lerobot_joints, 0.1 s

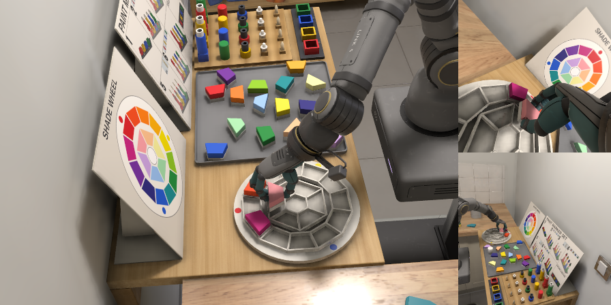R joints 5 18 53 112 -62 44 84, 435 259 58, 0 0 -100, 100 1 0, 24, tips 13 20 104, 17 57 105, 3 57 105. Torso joints 539. Base. Camera 468 880 865, 5 -67 -74, -100 2 -8
{"j1.pos": 5.3, "j2.pos": 17.9, "j3.pos": 53.1, "j4.pos": 112.0, "j5.pos": -61.5, "j6.pos": 44.3, "j7.pos": 83.9, "grip.pos": 29, "thumb_x.pos": 13.5, "thumb_y.pos": 20.5, "thumb_z.pos": 104.4, "index_x.pos": 17.5, "index_y.pos": 56.6, "index_z.pos": 105.4, "middle_x.pos": 3.2, "middle_y.pos": 56.9, "middle_z.pos": 105.0, "t1.pos": 538.8, "forward.pos": 0.0, "left.pos": 0.0, "turn_left.pos": 0.0}

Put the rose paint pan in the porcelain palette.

{"j1.pos": 4.1, "j2.pos": 19.2, "j3.pos": 51.7, "j4.pos": 112.9, "j5.pos": -64.3, "j6.pos": 43.3, "j7.pos": 86.3, "grip.pos": 11, "thumb_x.pos": 14.5, "thumb_y.pos": 33.6, "thumb_z.pos": 101.4, "index_x.pos": 17.5, "index_y.pos": 48.1, "index_z.pos": 103.4, "middle_x.pos": 3.3, "middle_y.pos": 52.4, "middle_z.pos": 103.5, "t1.pos": 538.8, "forward.pos": 0.1, "left.pos": 0.0, "turn_left.pos": 0.0}
